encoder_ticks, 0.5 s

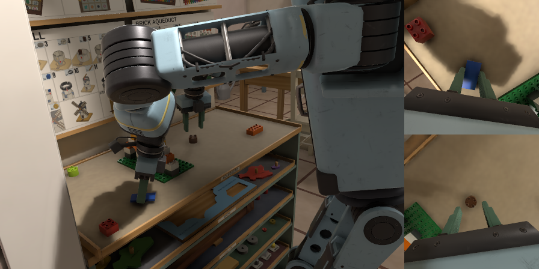R joints 82 46 -92 105 -118 82 -69, 448 -253 875, 11 -14 -98, -74 -67 1, 47. L joints 99 22 -124 96 66 -58 104, 476 135 834, 24 8 -97, 31 -95 0, 31. Torso joints 500. Base. Camera 106 815 1305, 26 -89 -38, -96 -26 -5
2978,2576,999,3247,707,2977,1264,47,3176,2304,640,3137,2794,1387,3231,31,500,0,0,2048

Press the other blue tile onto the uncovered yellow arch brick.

2977,2575,998,3246,707,2977,1264,47,3249,2241,696,3103,2924,1366,3018,0,500,0,0,2048
